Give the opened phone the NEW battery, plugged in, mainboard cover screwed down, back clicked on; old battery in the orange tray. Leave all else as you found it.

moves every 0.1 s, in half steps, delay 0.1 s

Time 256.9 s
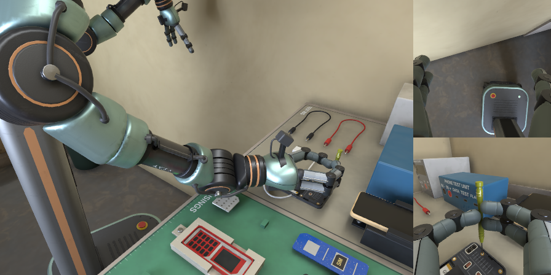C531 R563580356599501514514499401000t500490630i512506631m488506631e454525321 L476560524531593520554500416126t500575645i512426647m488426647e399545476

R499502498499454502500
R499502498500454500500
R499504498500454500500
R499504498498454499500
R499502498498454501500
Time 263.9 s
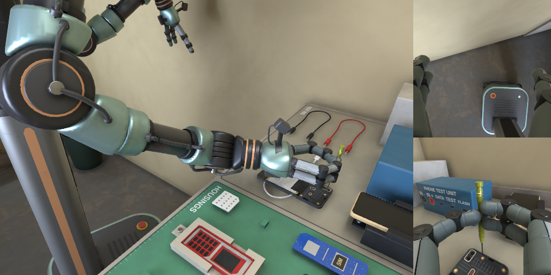C531 R563578355597502475475499403000t500490630i512506631m488506631e450534335 L476560524531593521554500416126t500575645i512426647m488426647e399545476

R499502504499590502500
R499502504499568502500
R500500500499542502500
R499498498500520500500
R497498497
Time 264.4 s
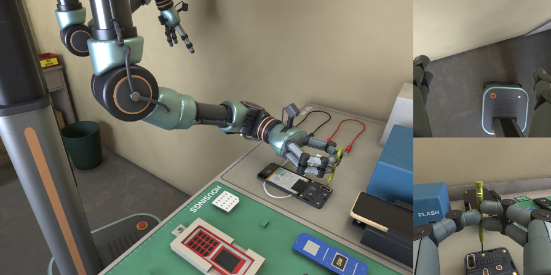C531 R562579355560503420420498440000t500490630i512506631m488506631e465545365 L476560524531593520554500416126t500575645i512426647m488426647e399545476

hold
hold
R500500500
R501502498
R499504498
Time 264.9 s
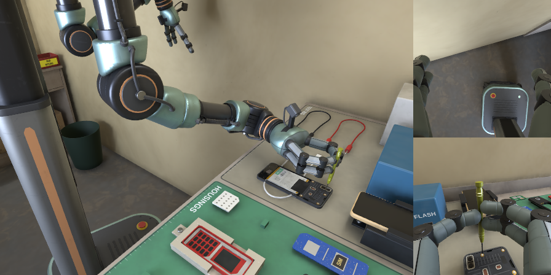C531 R562579355558503418418498442000t500490630i512506631m488506631e466545366 L476560524531593520554500416126t500575645i512426647m488426647e399545476

hold
R498504499
R498504499
hold
R498502499
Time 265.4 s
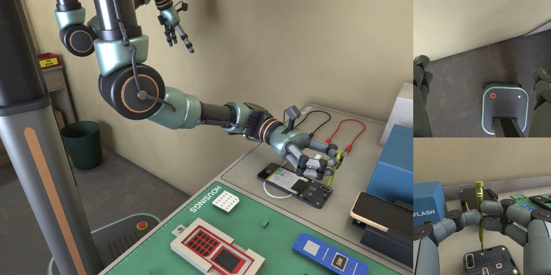C531 R562580355558503418418498442000t500490630i512506631m488506631e467545366 L476560524531593520554500416126t500575645i512426647m488426647e399545476

hold
hold
R498502499500482500500
R496500499500464500500
R494502498500456500500
R495502496500452500500
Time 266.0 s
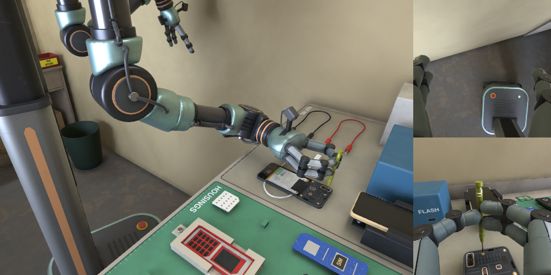C531 R562580355567503425426498433000t500490630i512506631m488507631e462544362 L476560524531593520554500416126t500575645i512426647m488426647e399545476

R497502497500452500500
R497502497500454500500
R497502497500454500500
R497502495500454500500
R497502495500452500500
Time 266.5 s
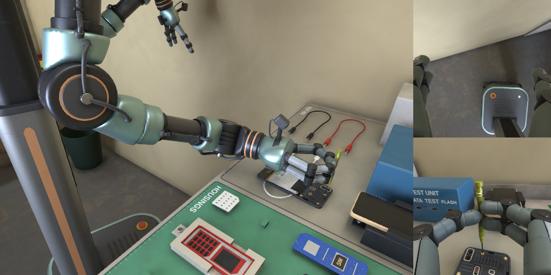C531 R563580356591502458458498409000t500490630i512506631m488506631e451539345 L476560524531593520554500416126t500575645i512426647m488426647e399545476

R499502496500452500500
R499502498499454502500
R499502498499454502500i500482485m500481482
R499502498499452502500
R499502496500452500500
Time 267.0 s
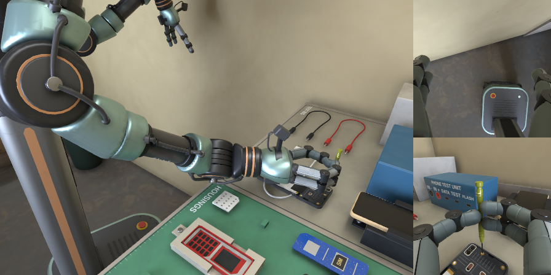C531 R563580356600502497497498400000t500490630i512506631m488506631e451529327 L476560524531593520554500416126t500575645i512426647m488426647e399545476

R497502495500454500500
R499502498500454500500
R499502498499454502500
R499502498499454502500
R499502498499452502500
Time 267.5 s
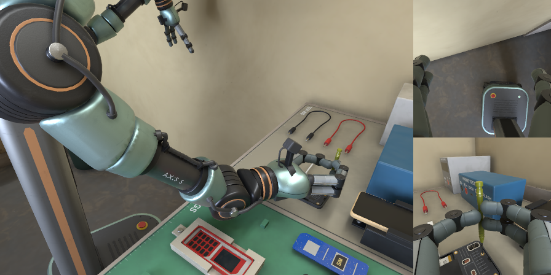C531 R563581357593502537537498407000t500490630i512506631m488506631e459520315 L476560524531593520554500416126t500575645i512426647m488426647e399545476

R499502498500452500500
R499502496500454500500
R499502498499454502500
R501502498499454502500
R501500498498458501500
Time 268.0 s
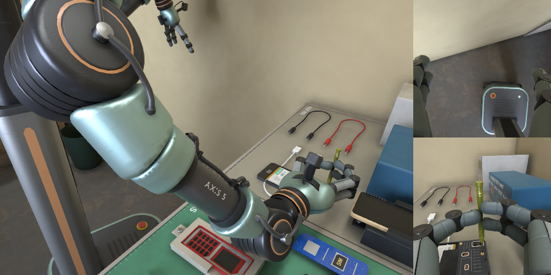C531 R563580357570502571571498430000t500490630i512506631m488507631e471518314 L476560524531593520554500416126t500575645i512426647m488426647e399545476

R500498500498472501500
R500494500
R498490499
R498486499500504500500
R498488501501528498500
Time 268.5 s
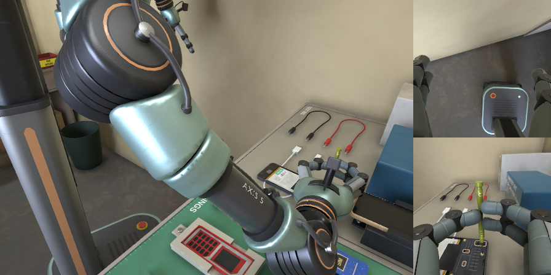C531 R563580357554503584584498446000t500490630i512506631m488506631e478519316 L476560524531593520554500416126t500575645i512426647m488426647e399545476

R495492503501554498500
R491496502500568500500
R491496502500568500500
R493498502500568500500
R498498501500570500500
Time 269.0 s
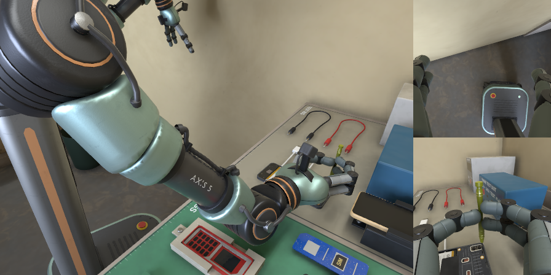C531 R563578357584502553553498416000t500490630i512506631m488506631e465516311 L476560524531593521554500416126t500575645i512426647m488426647e399545476

R498498501500572500500
R497498503500576500500
R498500501500576500500
R498500501500582500500
R499500502498588501500
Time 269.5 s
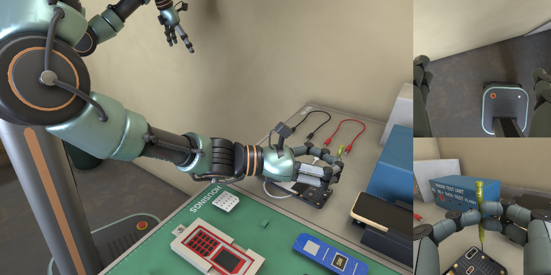C531 R563578356600502491491499400000t500490630i512506631m488506631e450530328 L476560524531593521554500416126t500575645i512426647m488426647e399545476

R499502504499582502500
R498502506499562502500
R498502501499536502500
R499500498500516500500
hold
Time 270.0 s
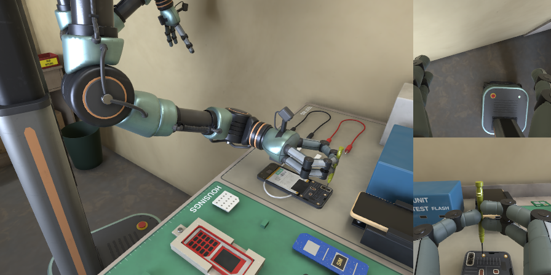C531 R563579356577503436436498423000t500490630i512506631m488506631e456543355 L476560524531593520554500416126t500575645i512426647m488426647e399545476

hold
hold
R498500499
R498502499
R498504499
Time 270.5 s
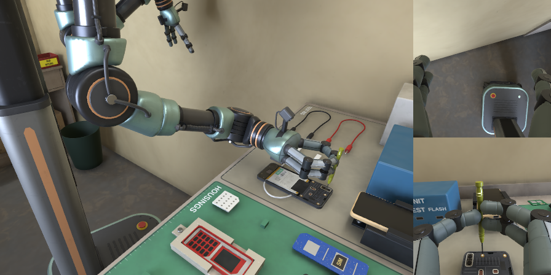C531 R562579355576503435435498424000t500490630i512506631m488506631e457543356 L476560524531593520554500416126t500575645i512426647m488426647e399545476

R498504499
R498504499
R498504499
Rt500516491
hold
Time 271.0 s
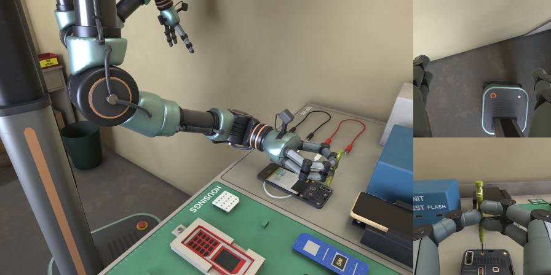C531 R562580355576503435435498424000t500490630i512506631m488507631e457543357 L476560524531593520554500416126t500575645i512426647m488426647e399545476

R498502499500500500500
hold
hold
R499498498
R499496498
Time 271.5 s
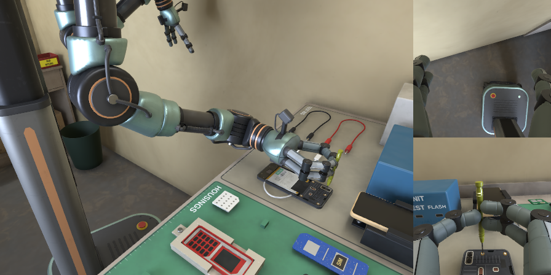C531 R562580355576502435435498424000t500490630i512506631m488507631e457543357 L476560524531593520554500416126t500575645i512426647m488426647e399545476

R501496498
hold
R498500499
R498504499
hold
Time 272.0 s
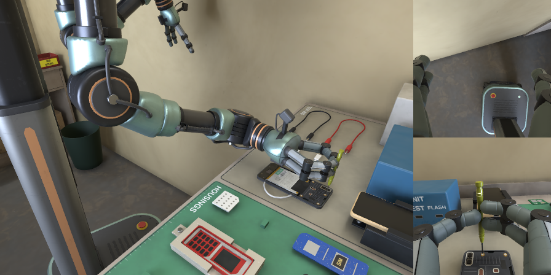C531 R563580355576503435435498424000t500490630i512506631m488507631e457543356 L476560524531593520554500416126t500575645i512426647m488426647e399545476

hold
hold
R496502499500482500500
R496502499500464500500
R495502496500456500500
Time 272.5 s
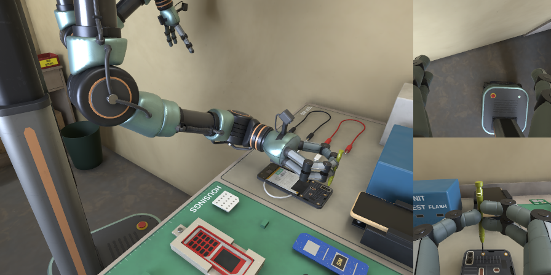C531 R563580355578502438438498421000t500490630i512506631m488507631e456543355 L476560524531593520554500416126t500575645i512426647m488426647e399545476

R495502496500454500500
R497502497500456500500
R497502497500456500500
R499502498502454501500
R499502496501456502500
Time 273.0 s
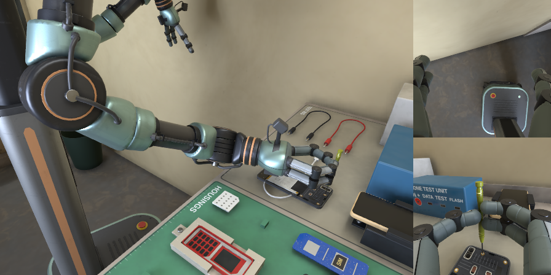C531 R563580356596502472472498404000t500490630i512506631m488507631e450536338 L476560524531593520554500416126t500575645i512426647m488426647e399545476

R499498496499472502500
R499494498
R500490500
R498488501500498500500
R498490501
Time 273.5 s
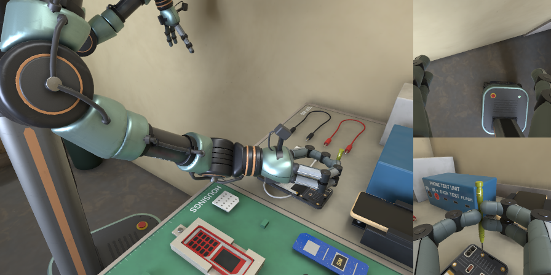C531 R563580356600503492492498400000t500490630i512506631m488507631e451530328 L476560524531593520554500416126t500575645i512426647m488426647e399545476

hold
hold
hold
R498486499
R499474502494498500500
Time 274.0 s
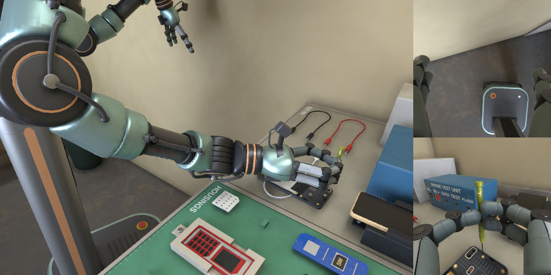C531 R563579356600503493493498400000t500490630i512506631m488507631e451529327 L476560524531593520554500416126t500575645i512426647m488426647e399545476

R508468508477492500500
R519470515459484499500
R528470520444480499500
R529472523436476499500
R528472526435476497500
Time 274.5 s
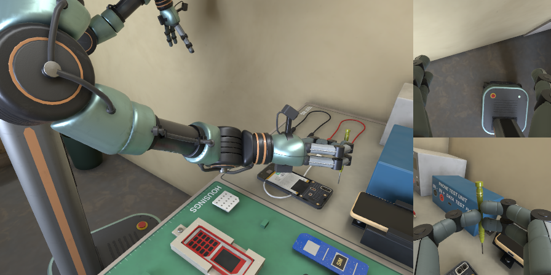C531 R568571359600502504504467406000t500490630i512506631m488507631e454525321 L476560524531593520554500416126t500575645i512426647m488426647e399545476

R523472529435476495500
R521472531436476493500
R519472530434474490500
R516474531435474488500
R514476531437476487500
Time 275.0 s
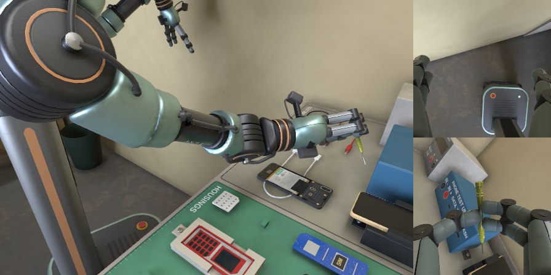C531 R574565367597504524518420443000t500490630i512506631m488507631e463519314 L476560524531593520554500416126t500575645i512426647m488426647e399545476

R510478532438476485500
R509478534436474483500
R506480533439474481500
R506480533439472479500
R502480532440472477500
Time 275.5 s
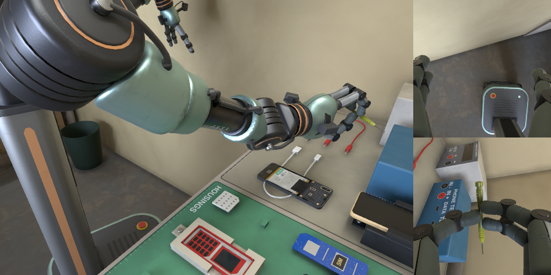C531 R577560376590509542511401499000t500490630i512506631m488507631e471513309 L476560524531593520554500416126t500575645i512426647m488426647e399545476

R502482532440472475500
R497484532440472475500
R497484532443472474500
R493484531443470472500
R492486531446468471500
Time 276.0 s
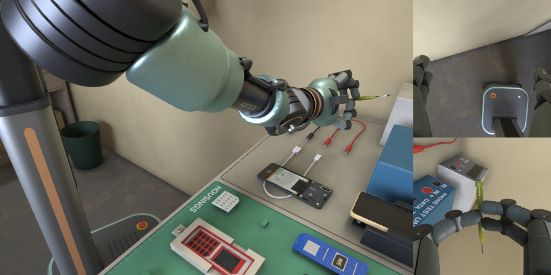C531 R577556385580517557483414549000t500490630i512506631m488507631e480505306 L476560524531593520554500416126t500575645i512426647m488426647e399545476

R490488528448468471500
R491490526452472472500
R492490521462478479500
R494492515475486487500
R496494507488494492500
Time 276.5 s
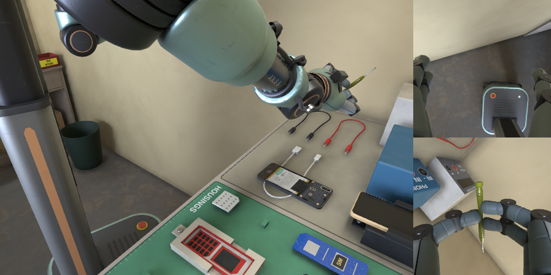C531 R575554392570526567453447570000t500490630i512506631m488507631e488497304 L476560524531593520554500416126t500575645i512426647m488426647e399545476

hold
hold
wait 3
R496498501
hold
hold
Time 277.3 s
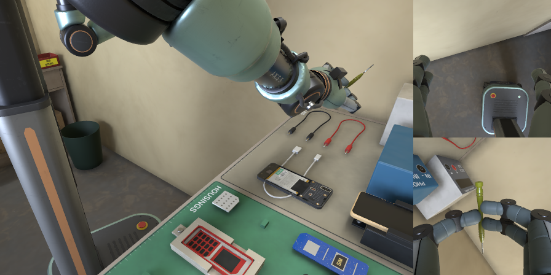C531 R575554392570526567451450571000t500490630i512506631m488507631e489496304 L476560524531593520554500416126t500575645i512426647m488426647e399545476

hold
hold
R496500501496496499500
R492508506486490498500
R489520511474482497500
R484530514462474496500
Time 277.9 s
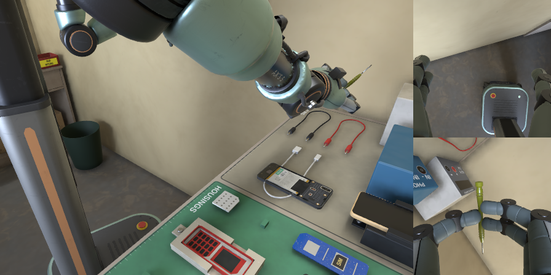C531 R574555393568529568448453572000t500490630i512506631m488507631e489496304 L476560524531593520554500416126t500575645i512426647m488426647e399545476

R480538511454468494500
R477540508452462493500
R479536500454464494500
R480528497462468494500
R485520496474478497500
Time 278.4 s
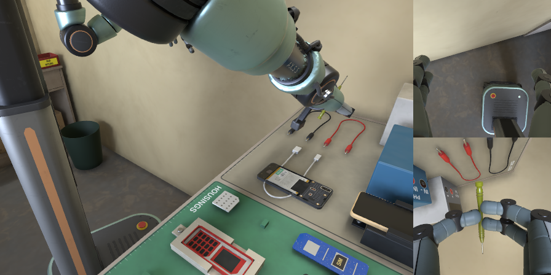C531 R570566395550552569427484566000t500490630i512506631m488507631e492496305 L476560524531593521554500416126t500575645i512426647m488426647e399545476

R490510497486488498500
R496502499494496500500
hold
R498496499
hold
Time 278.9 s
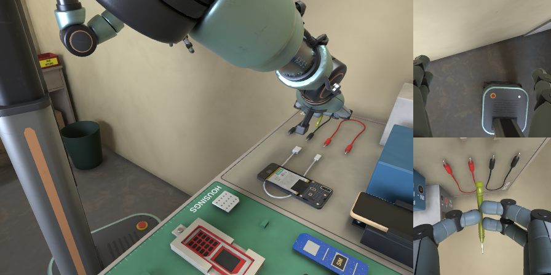C531 R568569394544560567420493559000t500490630i512506631m488507631e492496305 L476560524531593520554500416126t500575645i512426647m488426647e399545476

R504504495492496498500
R512520485477486494500
R524534473458478493500
R532544465446472493500
R535550462438468498500
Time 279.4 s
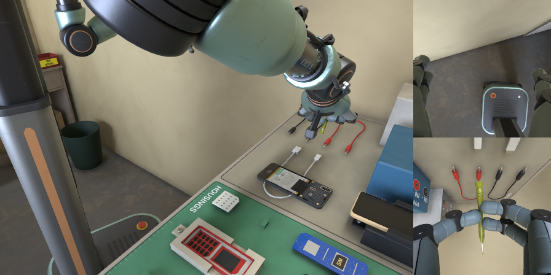C531 R571573391540569561415504552000t500490630i512506631m488507631e493501307 L476560524531593520554500416126t500575645i512426647m488426647e399545476

R529548462439466504500
R520540466436466514500
R509526474438468520500
R498514483443470528500
R489506493450472532500
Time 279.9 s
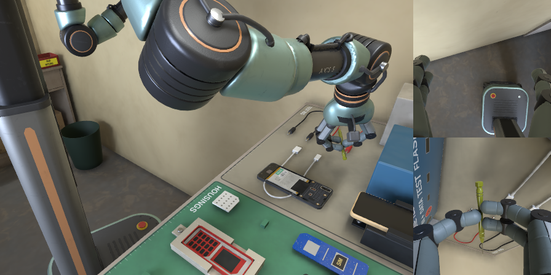C531 R577585381521594526403517517000t500490630i512506631m488507631e497520326 L476560524531593521554500416126t500575645i512426647m488426647e399545476

R490514497463478529500
R499538498479488517500
R502554494492496508500
R502552494
R499536496
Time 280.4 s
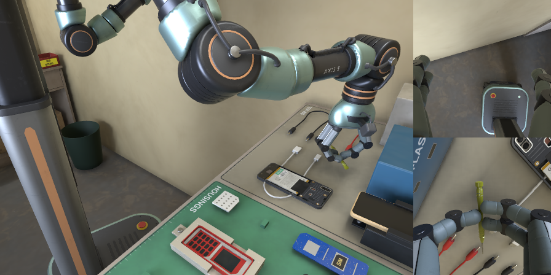C531 R577593379499600501400499499000t500490630i512506631m488507631e504529347 L476560524531593520554500416126t500575645i512426647m488426647e399545476

R498516499
hold
hold
hold
R498500499
R498502499
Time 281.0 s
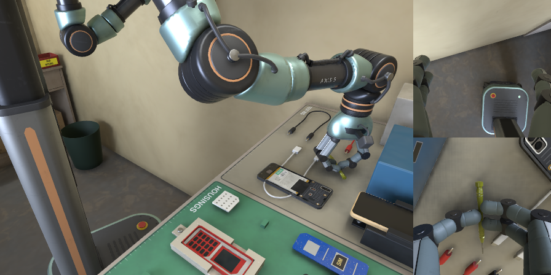C531 R577598379499600501400499499000t500490630i512506631m488507631e504530349 L476560524531593520554500416126t500575645i512426647m488426647e399545476

R498506499
R498506499
R498504501
R498502501
R498498499
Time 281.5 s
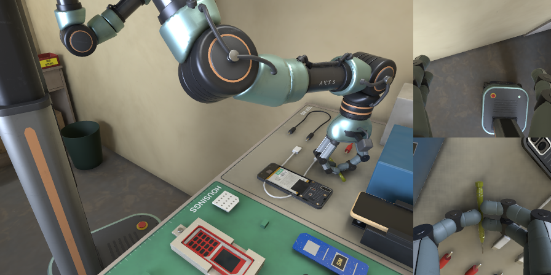C531 R577600379500600500400500499000t500490630i512506631m488507631e504530350 L476560524531593520554500416126t500575645i512426647m488426647e399545476

hold
hold
hold
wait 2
R498498501t500510495i500489492m500487490
Rt500502500i500498499m500498499
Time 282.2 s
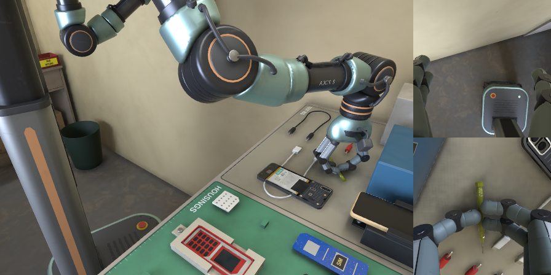C531 R577600379500600500400500499000t500490630i512506631m488507631e504530350 L476560524531593520554500416126t500575645i512426647m488426647e399545476

Rt500499500i500501500m500501500
Rt500497500i500503500m500503500
Rt500496500i500504500m500504500
Rt500493500i500508500m500508500
Rt500492500i500511500m500511500
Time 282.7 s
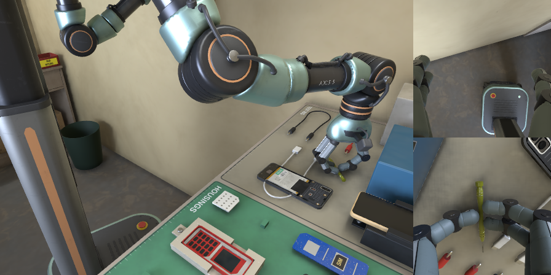C531 R577600379500600501400500499005t500487630i512509631m488510632e503530350 L476560524531593520554500416126t500575645i512426647m488426647e399545476

Rt500494499m500509499
Rm500505499
hold
hold
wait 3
R498462499t500494500i500506499m500506500
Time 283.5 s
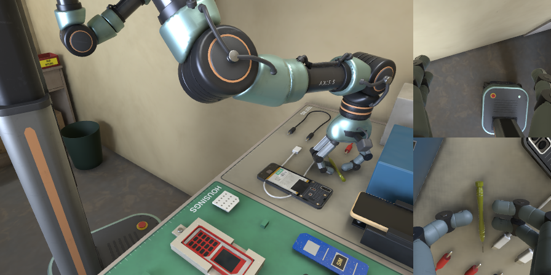C531 R577600379500600501400500499022t500480629i512519631m488519631e503530350 L476560524531593520554500416126t500575645i512426647m488426647e399545476

R496430499500502500500t500490500i500509499m500510500
R491420495500514500500t500491500
R483434493500532500500
R477460487500554500500
R469486483500572500500
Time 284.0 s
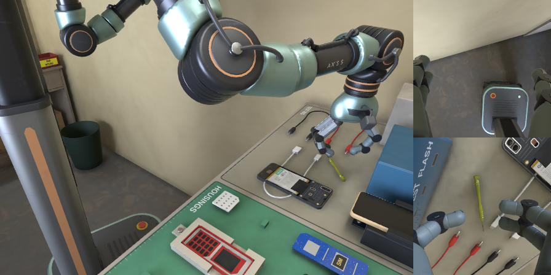C531 R576586378500600500400500510040t500471629i512528630m488528631e504527343 L476560524531593520554500416126t500575645i512426647m488426647e399545476

R466500480500582500500
R466502480501582498500
R466502480501584498500
R466502480500584500500
R466502480502582501500
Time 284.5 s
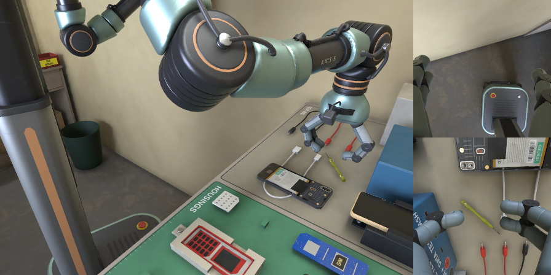C531 R568585373501600500430501571041t500470629i512528630m488529631e499524332 L476560524531593520554500416126t500575645i512426647m488426647e399545476

R466502480502582501500
R466502480500582500500
R464502480500584500500
R464502480502584499500
R466502480502584499500
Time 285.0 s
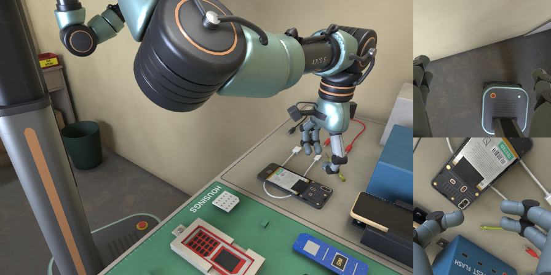C531 R559586368501600499495501600041t500470629i512528630m488529631e494518322 L476560524531593520554500416126t500575645i512426647m488426647e399545476

R468502481502580501500
R469500483502572501500
R477500487500556500500
R484500491500538500500
R490498497500518500500
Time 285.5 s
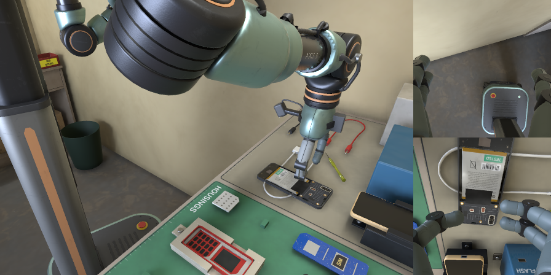C531 R552587363502600500558499582041t500470629i512528630m488529631e492509313 L476560524531593520554500416126t500575645i512426647m488426647e399545476

hold
hold
R498498499
R498500499
R498508499
R498520499501502498500
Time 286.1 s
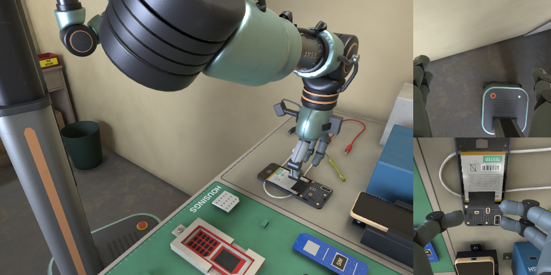C531 R551588363502600500564499577041t500470629i512528630m488529631e492508312 L476560524531593520554500416126t500575645i512426647m488426647e399545476

R498534501501504498500
R498542501500504500500
R498536501500504500500
R498524501
R498510501
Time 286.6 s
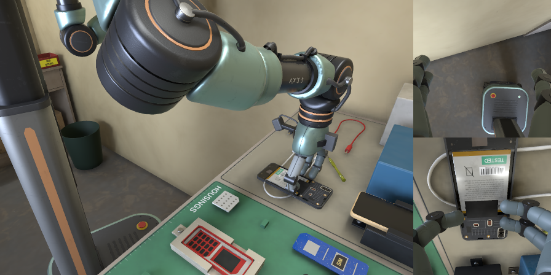C531 R551596363502600500566499575041t500470629i512528630m488529631e488517317 L476560524531593520554500416126t500575645i512426647m488426647e399545476

hold
R498498499
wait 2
R498500499
R498502499
R498504501
R498506501
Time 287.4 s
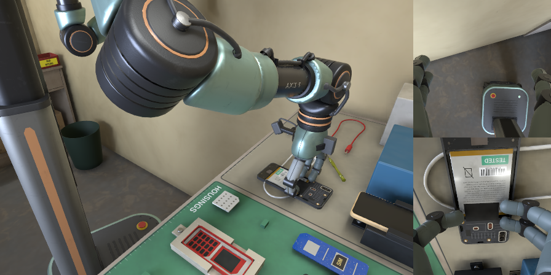C531 R551598363502600500566499575041t500470629i512528630m488529631e487518318 L476560524531593520554500416126t500575645i512426647m488426647e399545476

R498506499
R498498499
Ri500500501
hold
hold
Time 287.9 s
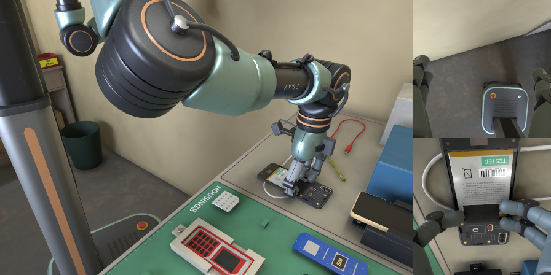C531 R551599363502600500566499575041t500470629i512528630m488529631e487519319 L476560524531593520554500416126t500575645i512426647m488426647e399545476

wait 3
Ri500501500
R498500499
hold
Rt500503500i500498500m500498500
Rt500505500i500495500m500495500
R498502499
Ri500495500m500495500
R498500499t500499500i500499500m500499500
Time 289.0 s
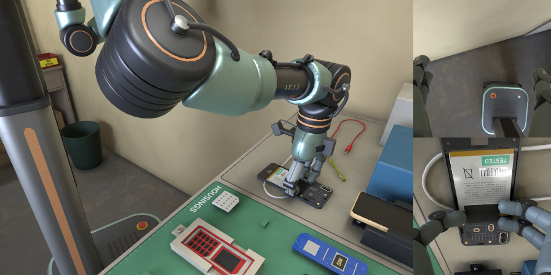C531 R551599363502600500566499575037t500473629i512526630m488526631e487519319 L476560524531593520554500416126t500575645i512426647m488426647e399545476

Rt500502499i500498499m500498499
Rt500504498i500497498m500497498
Rt500505498m500496498
R498500499i500496499
Rm500495499
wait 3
R498496499
hold
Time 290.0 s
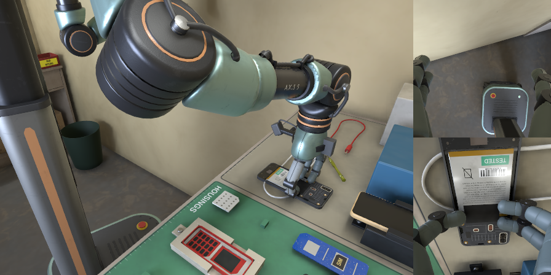C531 R551599363502600500566499575036t500472629i512526630m488526631e487519319 L476560524531593520554500416126t500575645i512426647m488426647e399545476

R498494499
R498492501
R498492501
R498490501
R498490499
